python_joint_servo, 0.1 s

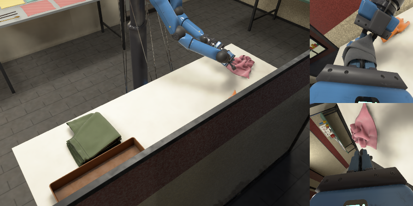R joints 3 27 52 -122 70 15, 639 -63 157, 27 78 -56, -43 -42 -80, 11. L joints -28 5 72 -111 0 -109, 603 -57 175, 87 -45 -22, -48 -60 -64, 13. Torso joints 826. Base. Camera 699 -1733 1246, -26 67 -69, 93 36 0
right.servo_j([0.044, 0.463, 0.905, -2.133, 1.220, 0.259])
right.gripper.move(0.011)
left.servo_j([-0.482, 0.094, 1.249, -1.944, -0.004, -1.909])
left.gripper.move(0.013)
torso.move(0.826)
base.move(0.000, 0.000, 0.000)

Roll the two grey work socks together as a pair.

right.servo_j([0.048, 0.485, 0.865, -2.128, 1.213, 0.242])
right.gripper.move(0.009)
left.servo_j([-0.482, 0.095, 1.248, -1.941, -0.004, -1.911])
left.gripper.move(0.014)
